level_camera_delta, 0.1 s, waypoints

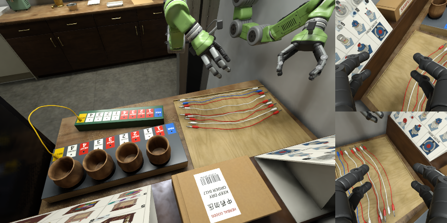R 194 346 525, 68 65 -33, -28 -18 -94, 77, tips 18 -46 147, 18 47 147, -18 46 147, -18 -46 147. L 434 345 474, -38 64 -67, -71 25 65, 76, tips 18 46 147, 18 -46 147, -18 -47 147, -18 46 147. Base. Camera 1544, -3 75 66, 100 4 0

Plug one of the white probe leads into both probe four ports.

R488552503503493517499t500499500i500500500m500500500r500500500 L513551523511510487501i500499500m500500500r500500500 B500500500
